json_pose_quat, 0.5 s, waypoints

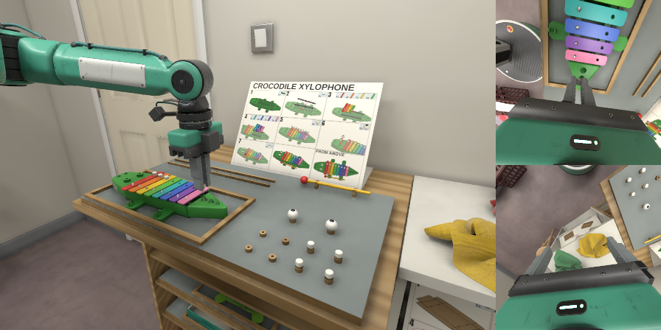R 577 -154 281, 0 0 -100, 10 100 0, 110. L 459 358 97, 0 0 -100, 96 29 0, 11. Base. Camera 197 -109 336, 60 72 -36, 76 -65 -4
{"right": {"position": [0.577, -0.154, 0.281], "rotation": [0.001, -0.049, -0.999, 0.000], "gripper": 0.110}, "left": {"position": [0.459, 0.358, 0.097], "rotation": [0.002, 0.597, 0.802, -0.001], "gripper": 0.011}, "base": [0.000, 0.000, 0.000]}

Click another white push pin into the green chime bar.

{"right": {"rotation": [0.001, -0.047, -0.999, 0.001]}, "left": {"position": [0.456, 0.478, 0.095], "rotation": [0.003, 0.594, 0.804, 0.001], "gripper": 0.000}}
